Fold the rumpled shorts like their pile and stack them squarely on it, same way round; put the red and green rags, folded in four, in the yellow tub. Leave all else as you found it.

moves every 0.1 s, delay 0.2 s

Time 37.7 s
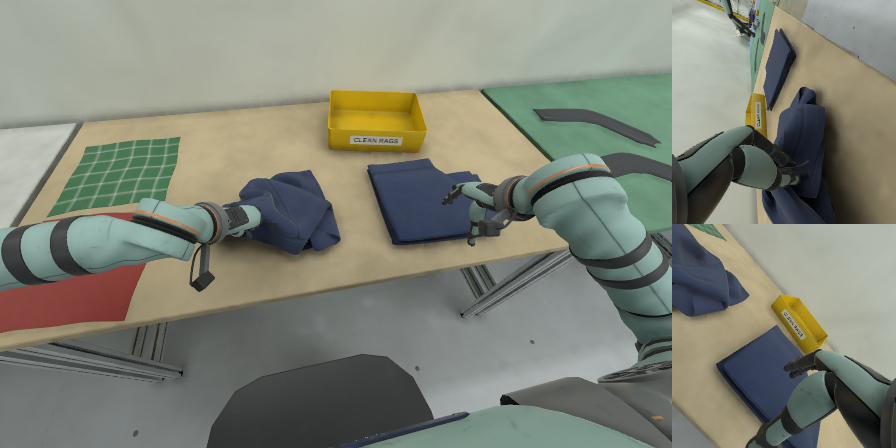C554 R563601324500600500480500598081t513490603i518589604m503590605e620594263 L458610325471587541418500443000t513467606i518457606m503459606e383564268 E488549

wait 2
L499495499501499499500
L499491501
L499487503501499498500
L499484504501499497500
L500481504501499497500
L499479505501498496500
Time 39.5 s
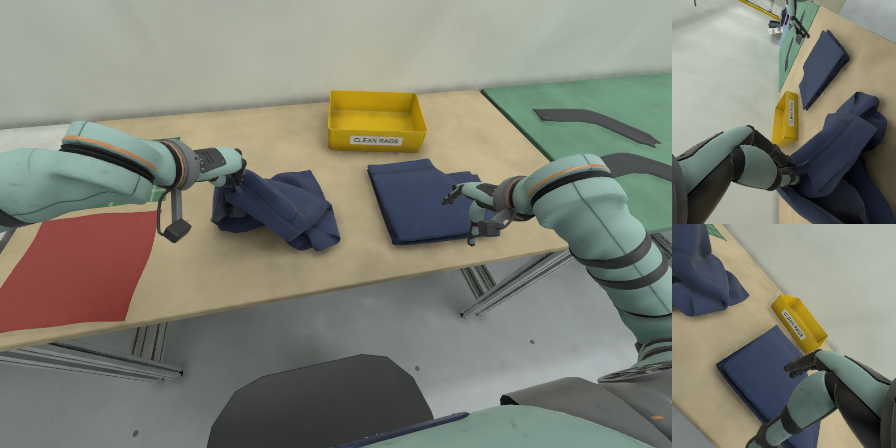C554 R563601324500600500480500598081t513490603i518589604m503590605e620594263 L457583333484589544425518437000t513467606i518457606m503459606e380550267 E488549

L499478504502498495500
L499478504503499494500
L498478504503499494500
L498479504503498494500
L499478504504498494500
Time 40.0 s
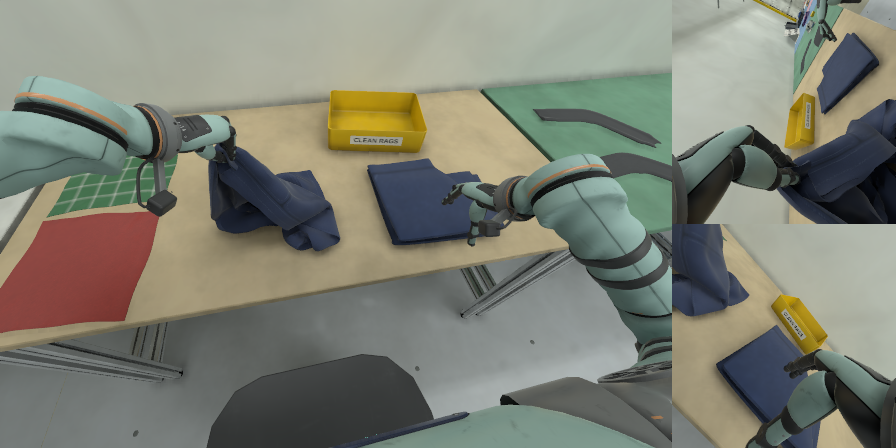C554 R563601324500600500480500598081t513490603i518589604m503590605e620594263 L457571337491588546429527435000t513467606i518457606m503459606e380546265 E488549

L499478504504498494500
L499478504503498494500
L499478504503499494500
L499478504503499494500
L498478504503498494500
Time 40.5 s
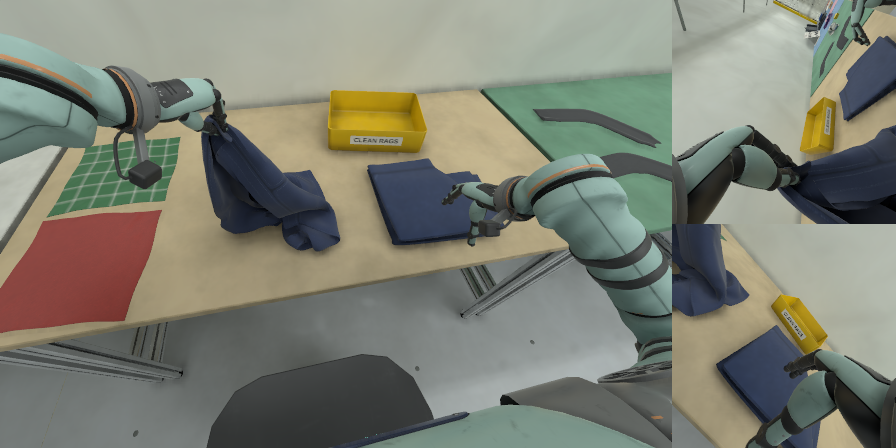C554 R563601324500600500480500598081t513490603i518589604m503590605e620594263 L457560340500586551435539435000t513467606i518457606m503459606e379544264 E488549

L498478504503498493500
L499478503503498493500
L499478503504498494500
L499478503504499494500
L499480503503499494500
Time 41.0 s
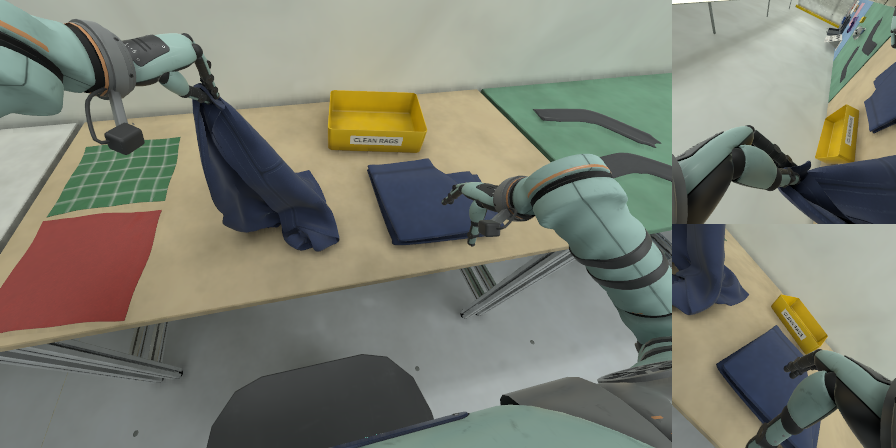C554 R563601324500600500480500598081t513490603i518589604m503590605e620594263 L456548343509582556443550435000t513467606i518457606m503459606e379542264 E488549

L499482502503499495500
L499486501502499497500
L499490501501499498500
L500494500
hold
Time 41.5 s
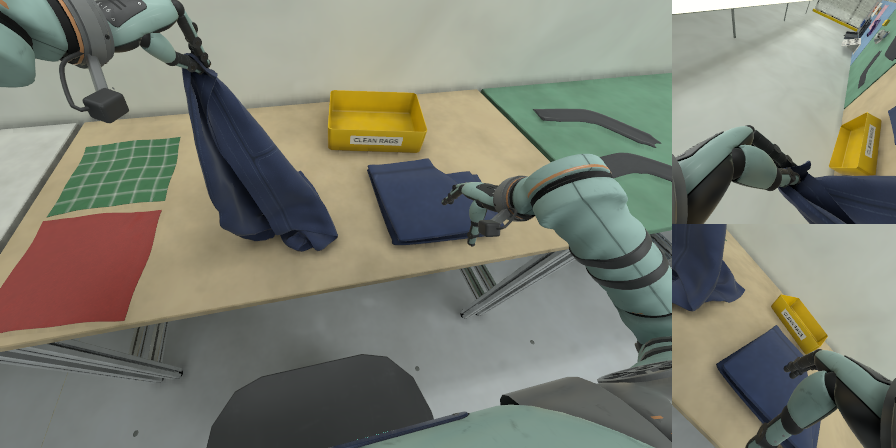C554 R563601324500600500480500598081t513490603i518589604m503590605e620594263 L456540345514579559448557436000t513467606i518457606m503459606e379541264 E488549

hold
hold
hold
hold
hold
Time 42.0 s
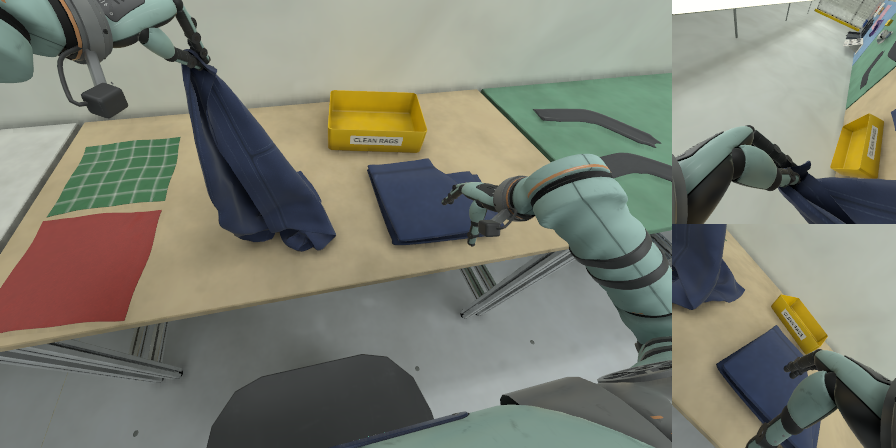C554 R563601324500600500480500598081t513490603i518589604m503590605e620594263 L456540345514579559448557436000t513467606i518457606m503459606e379541264 E488549

hold
hold
hold
hold
hold
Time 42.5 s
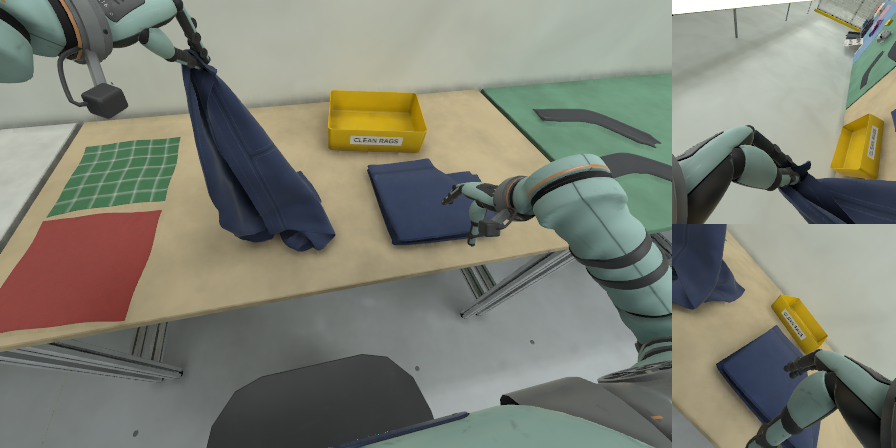C554 R563601324500600500480500598081t513490603i518589604m503590605e620594263 L456540345514579559448557436000t513467606i518457606m503459606e379541264 E488549

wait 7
L500495499501498499500
L500491500502496499500
L500487501503494499500
L501484502503491499500
L501481503504490498500
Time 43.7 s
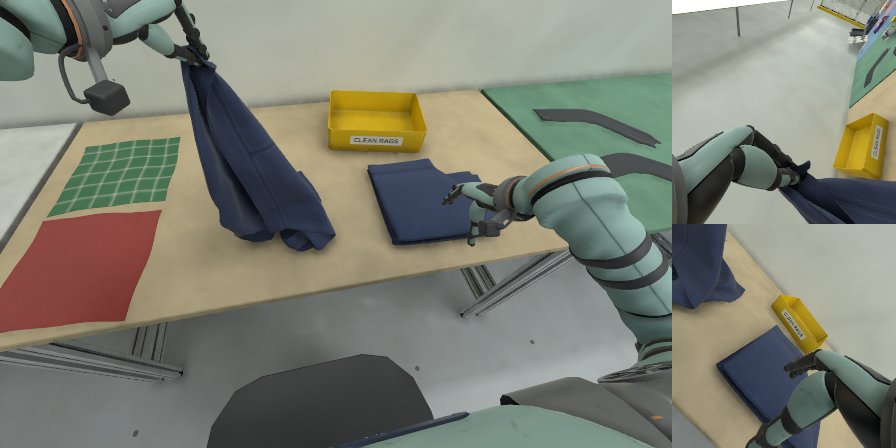C554 R563601324500600500480500598081t513490603i518589604m503590605e620594263 L456538345513578561452559435000t513467606i518457606m503459606e380540265 E488549

L501480503504489498500
L501480503504488498500
L501480503504488498500
L501480503504488498500
L501481504504489498500
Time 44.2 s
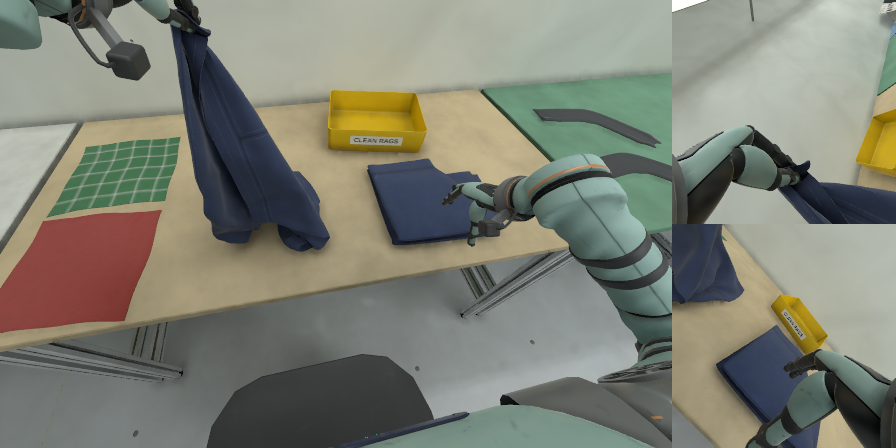C554 R563601324500600500480500598081t513490603i518589604m503590605e620594263 L456528348502574568468565431000t513467606i518457606m503459606e386536271 E488549

L501481504505489498500
L501481503505488498500
L501481503504488498500
L501481504504489498500
L501481504504489498500
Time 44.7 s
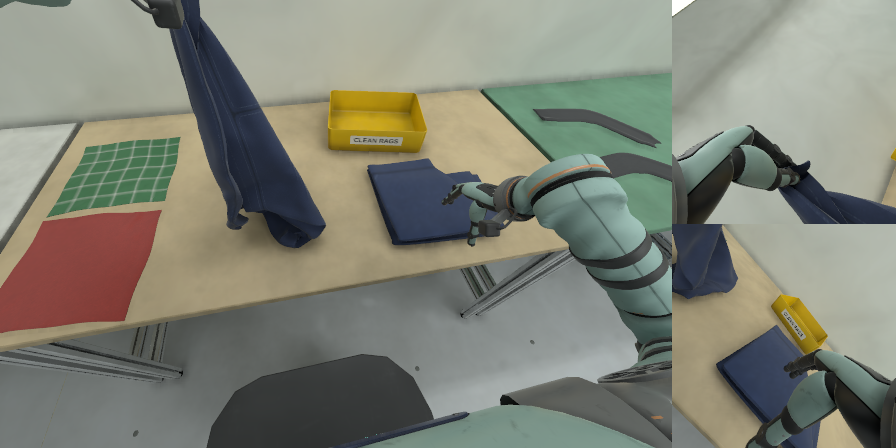C554 R563601324500600500480500598081t513490603i518589604m503590605e620594263 L457519351490568572486571431000t513467606i518457606m503459606e393530278 E488549

L500481503504488498500e518488510
L500482503504488498500e517489509
L501482503504488499500e518489509
L501482503505489500500
L501482504505489501500
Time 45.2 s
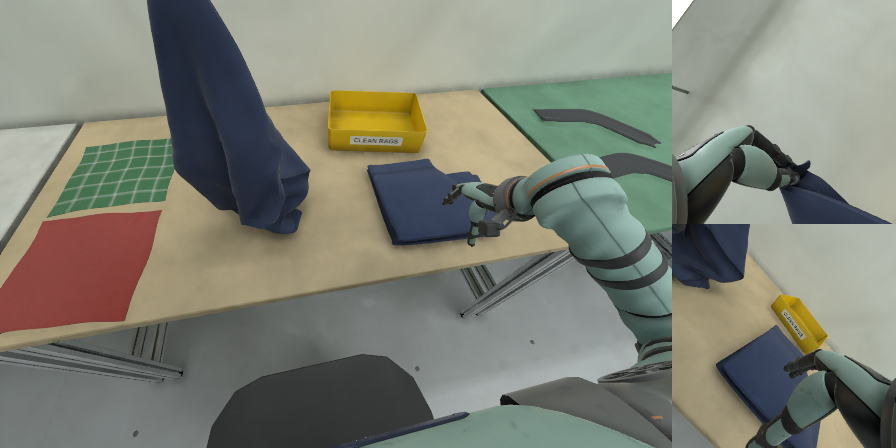C554 R563601324500600500480500598081t513490603i518589604m503590605e620594263 L457509354477564573504576435000t513467606i518457606m503459606e403524283 E488549

L501483504505488501500
L501483504505488501500
L501483504504489501500
L501482503505489501500
L500483503505489501500
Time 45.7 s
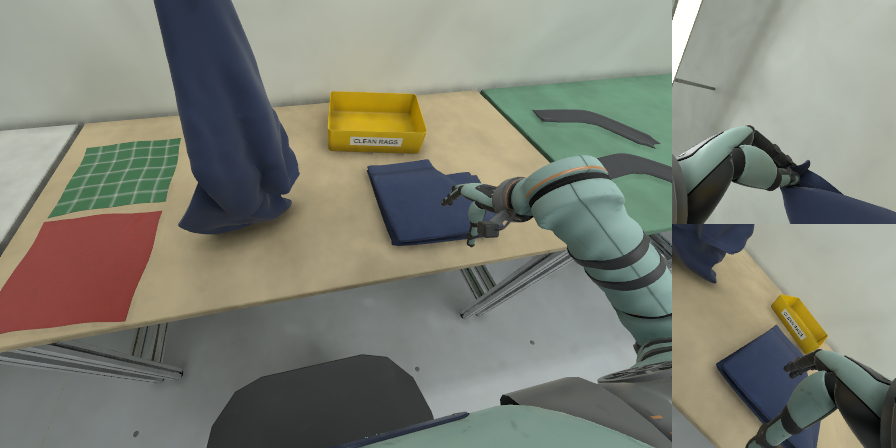C554 R563602324500600500480500598081t513490603i518589604m503590605e620594263 L457501358460558571517581444000t513467606i518457606m503459606e414521288 E488549

L500484503505489501500
L501484504505488501500
L501484504505488501500
L501484504505489501500e524489501
L500484504505489501500
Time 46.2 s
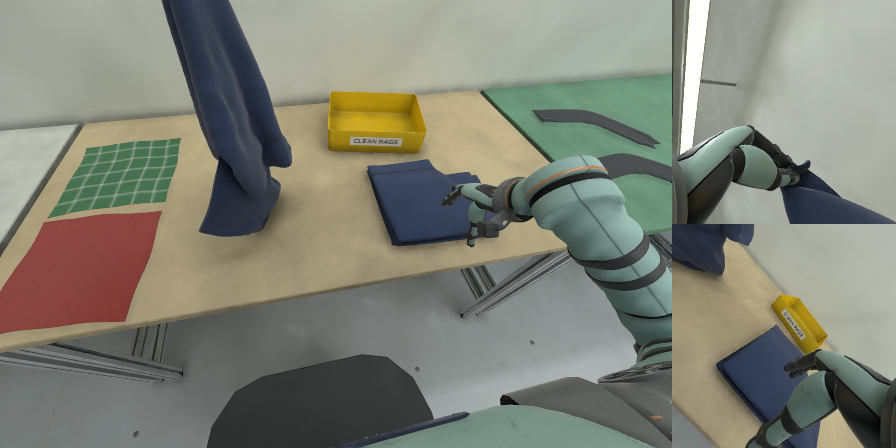C554 R563602324500600500480500598081t513490603i518589604m503590605e620594263 L457492361444551565527586456000t513467606i518457606m503459606e427517291 E488549

L500483503505489501500
L500484503504490501500
L500486503504490501500
L500488503504491501500
L500490502503494501500
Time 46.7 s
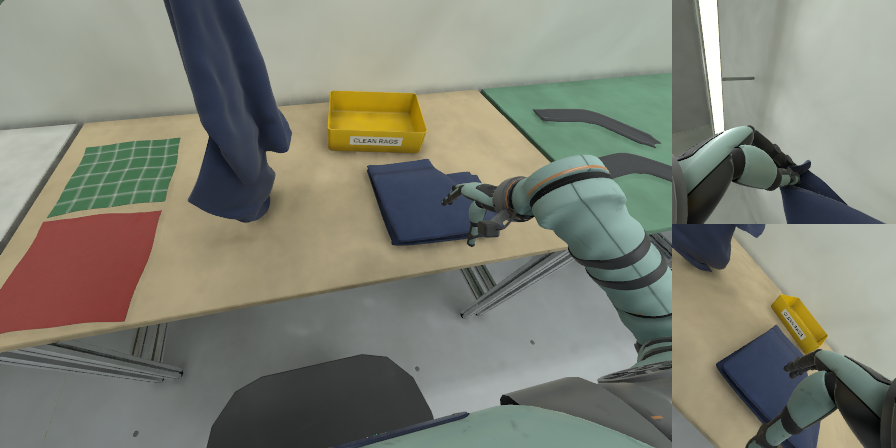C554 R563601324500600500480500598081t513490603i518589604m503590605e620594263 L457484364430545555534589469000t513467606i518457606m503459606e441512290 E488549

L500492500503496501500
hold
hold
L498498498500500500500
hold
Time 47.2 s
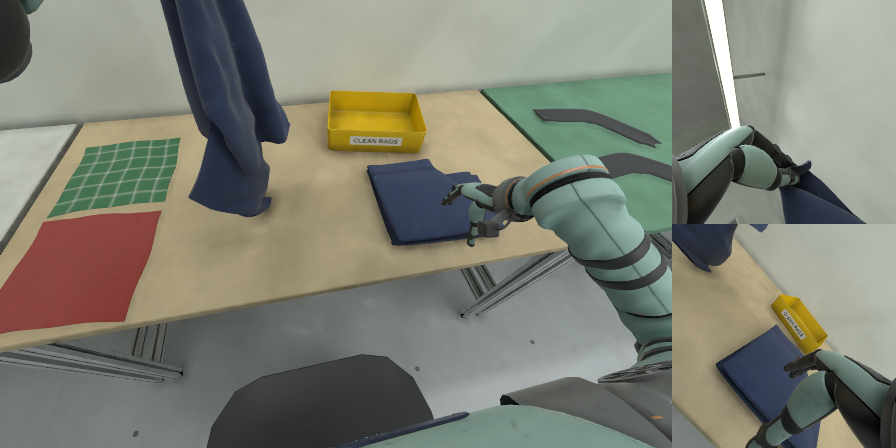C554 R563601324500600500480500598081t513490603i518589604m503590605e619594263 L457480365425542551535591477000t513467606i518457606m503459606e447511290 E488549

L500498497
hold
hold
hold
hold
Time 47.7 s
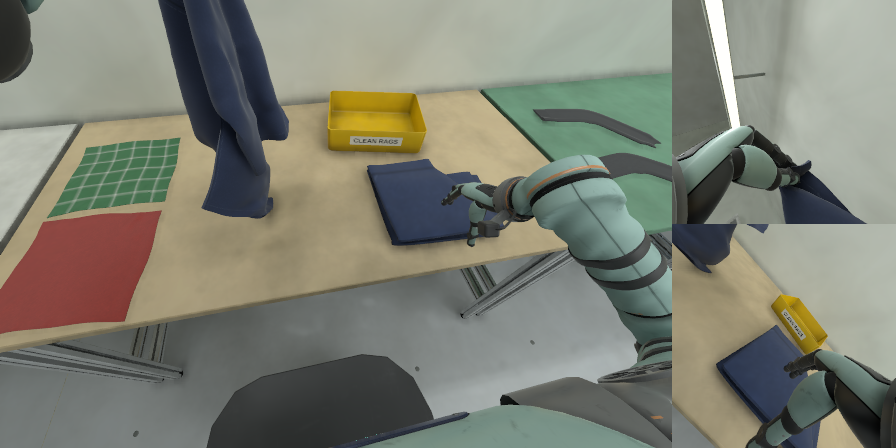C554 R563601324500600500480500598081t513490603i518589604m503590605e619594263 L458480365425542551535591477000t513467606i518457606m503459606e447511290 E488549

hold
hold
L498498497
hold
L498498497
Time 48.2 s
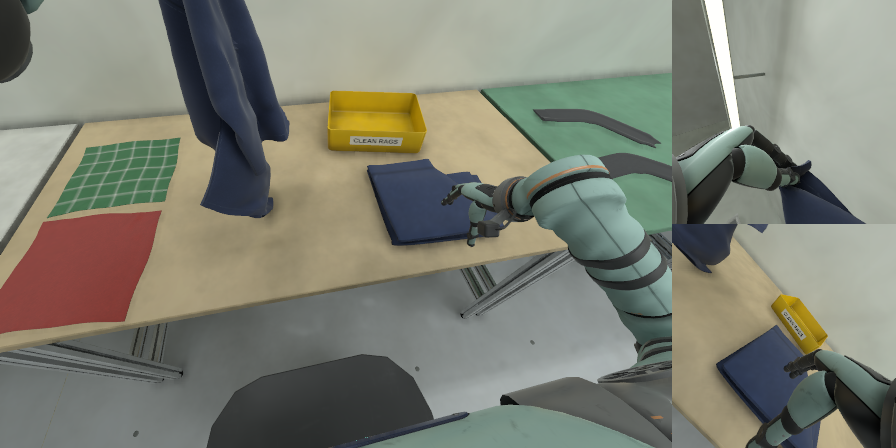C554 R563601324500600500480500598081t513490603i518589604m503590605e620594263 L458480365425542551535591477000t513467606i518457606m503459606e447511290 E488549

hold
hold
hold
hold
hold
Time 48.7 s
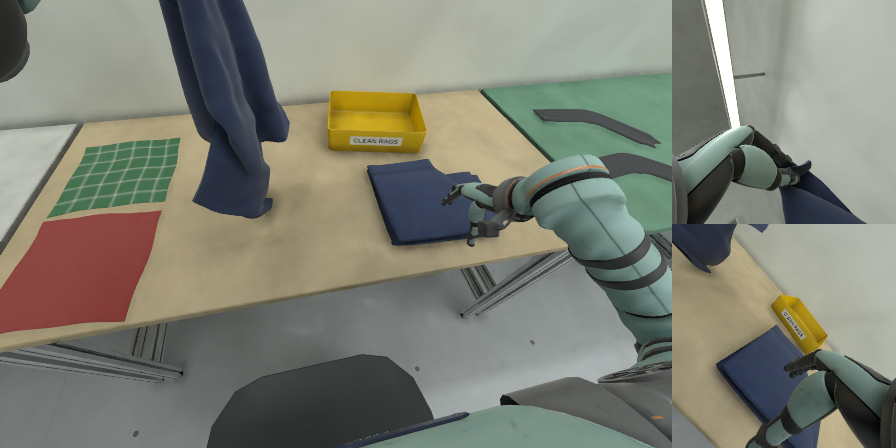C554 R563601324500600500480500598081t513490603i518589604m503590605e620594263 L457480365425542551535591477000t513467606i518457606m503459606e447511290 E488549

hold
hold
hold
hold
hold
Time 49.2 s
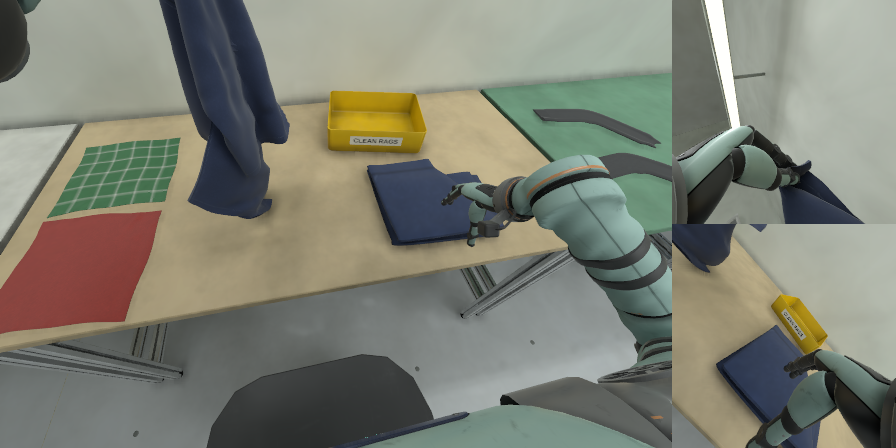C554 R563601324500600500480500598081t513490603i518589604m503590605e620594263 L457480365425542551535591477000t513467606i518457606m503459606e447511290 E488549

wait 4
R498495501501498502500t500504501i500496501m500496500
R496492504501496504500t500510501i500490501m500490500
R495489507502494505500t500511501i500487501m500488500
R493486509503491507500t500512500i500489500m500488500
R491484511503490509500t500502500i500499500m500499500
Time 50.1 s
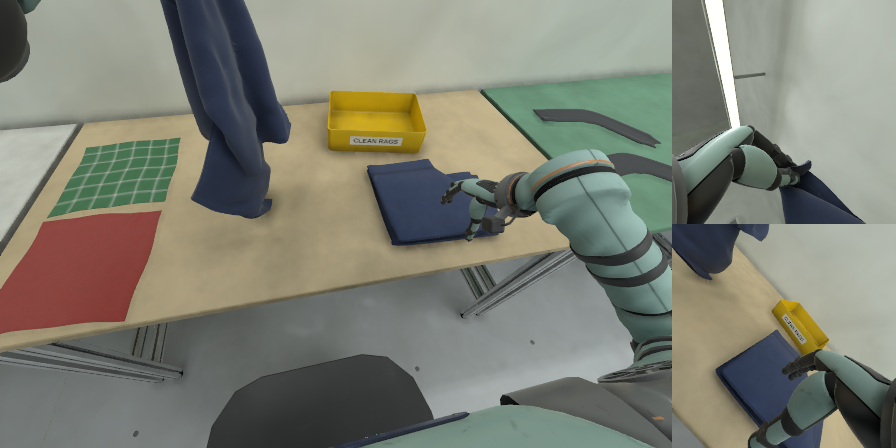C554 R561599326495600501475498597069t513498605i518579606m503581605e618595264 L457480365425542551535591477000t513467606i518457606m503459606e447511290 E488549

R490483512503489510500t500514500i500492500m500495500
R490482513503488510500t500504500i500496500m500495500e486511513
R490483513503488510500t500503500m500495500e485511514
R490484513504488511500t500506500i500497500m500497500
R490484513504489511500t501518498i500489499m500495499
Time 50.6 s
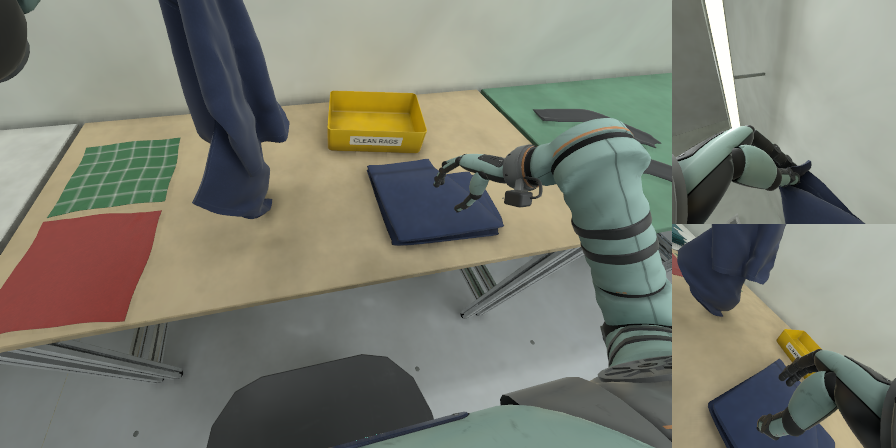C554 R556590334476597503455486588050t513509605i518570606m503572605e613599270 L457480365425542551535591477000t513467606i518457606m503459606e447511290 E488549

R490485513503489510500t500502500i500498500m500498500
R489486513503488510500t500492500i500504500m500501500
R489486513504488510500
R489487513504489510500t500494500
R489488512503489510500
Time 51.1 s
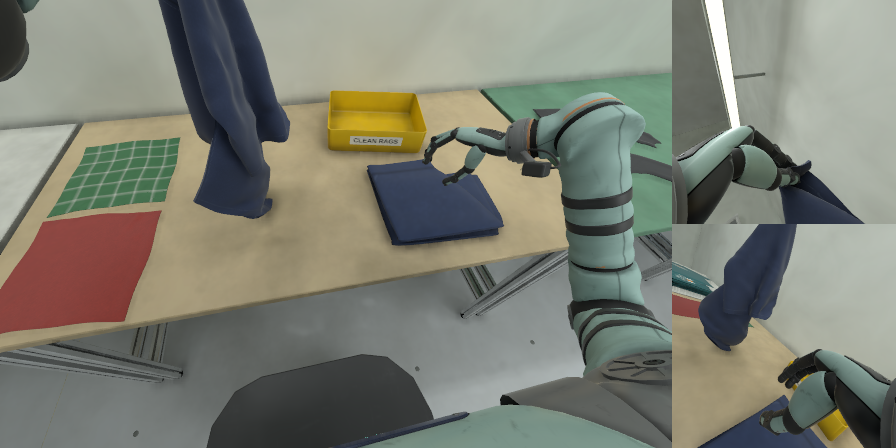C554 R550582342456590501441471575047t513510605i518569606m503570605e605601278 L457480365425542551535591477000t513467606i518457606m503459606e447511290 E488549

R489489512502490511500e480504517
R489490512499495510500
R488491512496500509500
R488491512493505509500
R488490512490508509500
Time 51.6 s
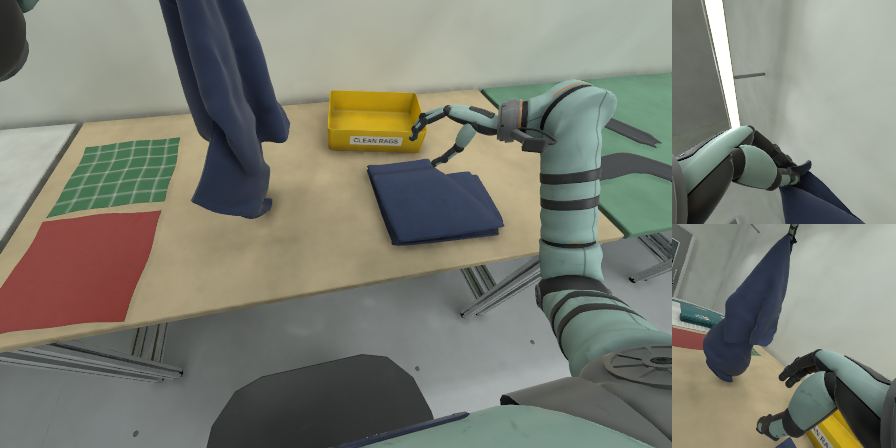C554 R543577349440580494438459567050t513509605i518570606m503571605e597602286 L457480365425542551535591477000t513467606i518457606m503459606e447511289 E488549

R489490512490508509500
R488491512490508509500
R488492512490508509500
R488492511490508509500e486503507
R487492511490508509500
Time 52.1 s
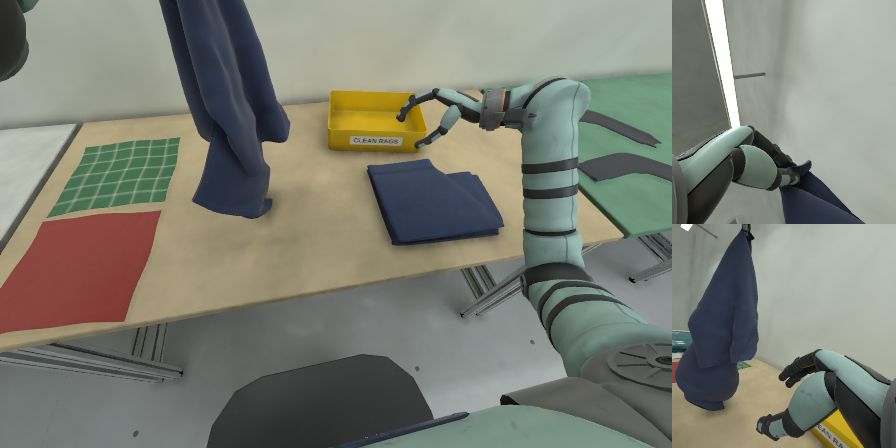C554 R537572357426566489456465583050t513509605i518570606m503571605e593601290 L457480365425542551535591477000t513467606i518457606m503459606e447511289 E488549

R487492511490508510500
R487493511490508509500
R487493510490508509500
R487493510490509509500
R487495510490509509500
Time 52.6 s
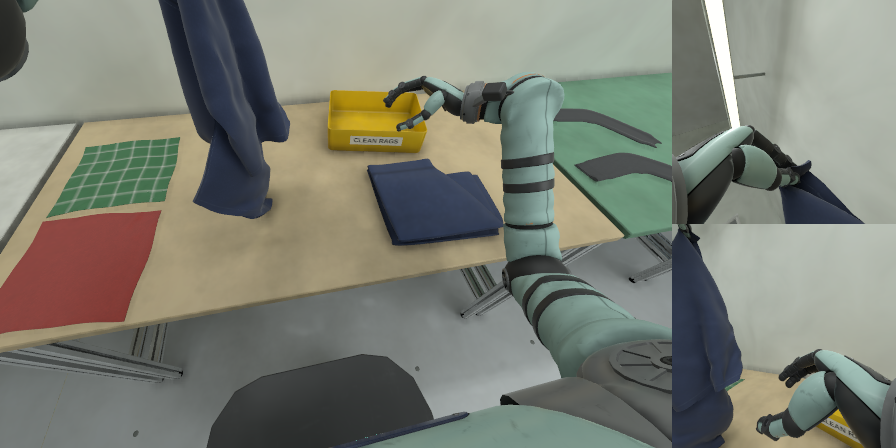C554 R530569364414549489475477594050t513509605i518570606m503571605e586602294 L457480365425542551535591477000t513467606i518457606m503459606e447511289 E488549

R487495510490508509500
R487495510490508509500
R487496509491507508500e484503504
R488496507492506507500
R491497505494505506500
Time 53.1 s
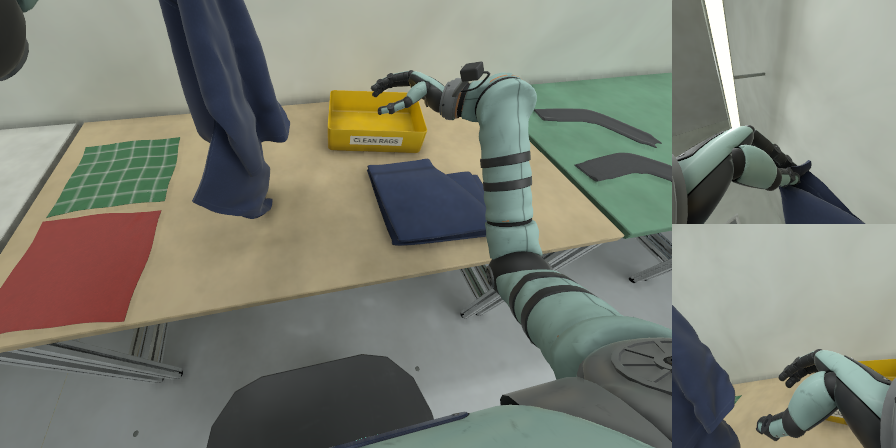C554 R522566371406532494492493599050t513509605i518570606m503571605e580603296 L457480365425542551535591477000t513467606i518457606m503459606e447511289 E488549

R494497503496504504500
R496498501
hold
R500498498500500500500
hold
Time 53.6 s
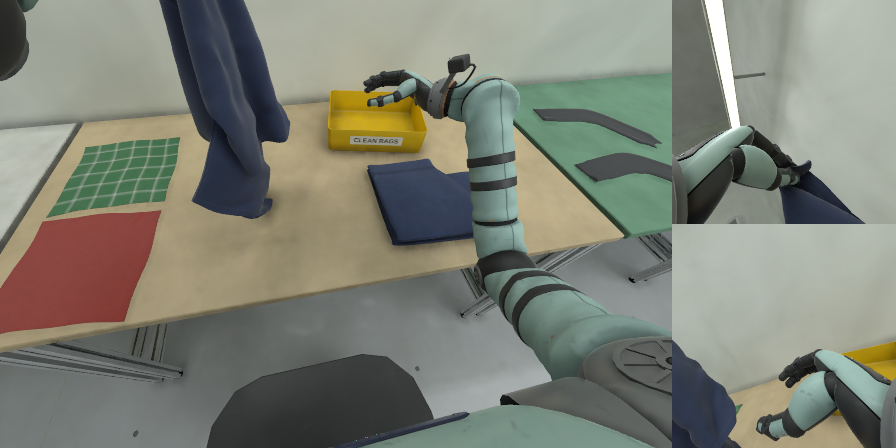C554 R520566373403526498498500600050t513509605i518570606m503571605e577604296 L457480365425542551535591477000t513467606i518457606m503459606e447511289 E488549

hold
Le500494496
Le501489494
Le502488493
L499498496500501500500e500488493
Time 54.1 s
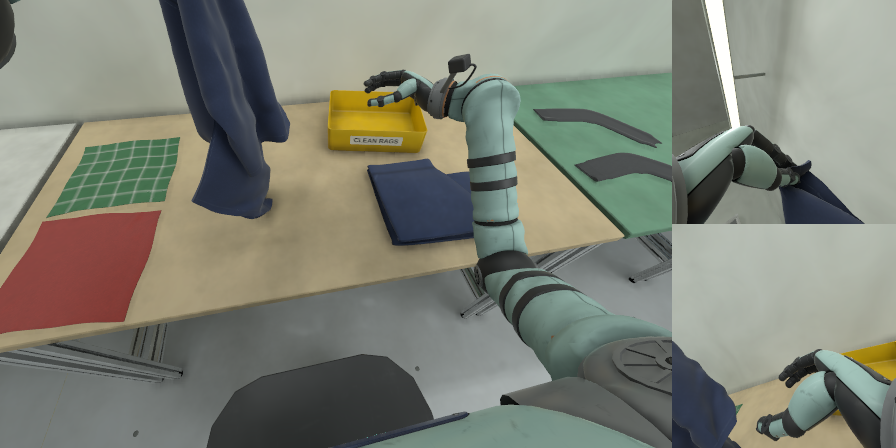C554 R520566373403526498498500600050t513509605i518570606m503571605e577604296 L457480365424542551535591477000t513467606i518457606m503459606e447508288 E488549

L499497496500503500500e495491495
L498496495500505499500e489494496
L498494493500508499500
L498494492500511500500
L498493491501513500500
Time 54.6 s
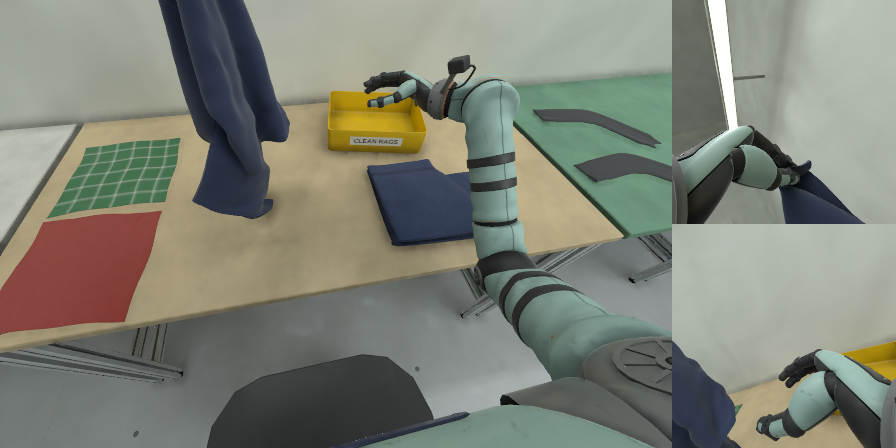C554 R520566373403526498498500600050t513509605i518570606m503571605e577604296 L457479364429542556533591475000t513467606i518457606m503459606e442503285 E488549

L498492491501513500500
L498492492501514500500
L499492492501514501500
L498492492501514501500
L497492492501514500500
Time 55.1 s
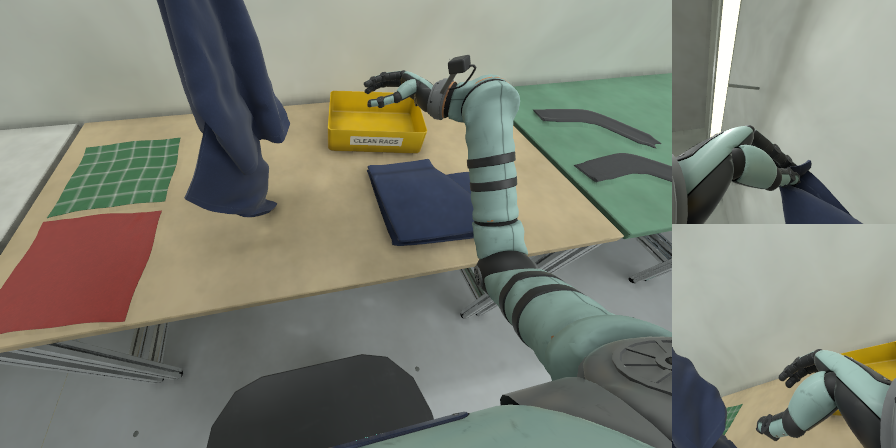C554 R520566373403526498498500600050t513509605i518570606m503571605e577604296 L458476361445540574524592469000t513467606i518457606m503459606e427500281 E488549

L497493492501514500500e477497488
L498493492501514500500e478498488
L498493492501514500500e479501490
L498493493501514500500e479502490
L498494493501514501500e480503490
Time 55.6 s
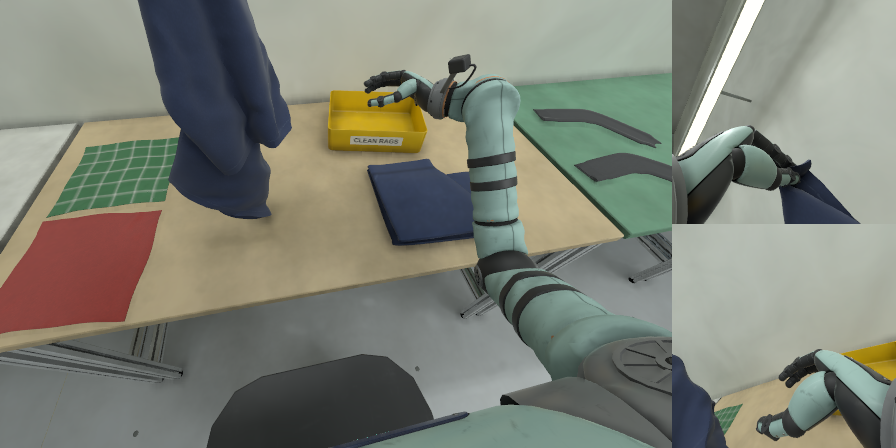C554 R520566373403526498498500600050t513509605i518570606m503571605e577604296 L458473358467538587515593466000t513467606i518457606m503459606e414499274 E488549

L498495493501514501500e480505490
L497496494501514500500e481506491
R499498499 L498495494501514500500
L498496494501514501500
L498497494501514501500
